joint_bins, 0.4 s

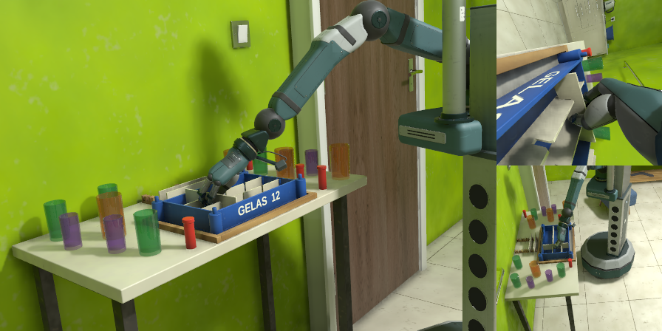R joints -86 58 76 -6 -45, 124 746 45, 45 33 -83, -51 86 6, 0, tips 15 40 124, 21 54 125, 4 55 125. Torso joints 612. Base. Camera -1086 1084 411, 92 -33 -22, -36 -93 -8

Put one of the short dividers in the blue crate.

128 134 126 124 128 1 128 128 128 128 128 128 128 128 128 128 128 128 128
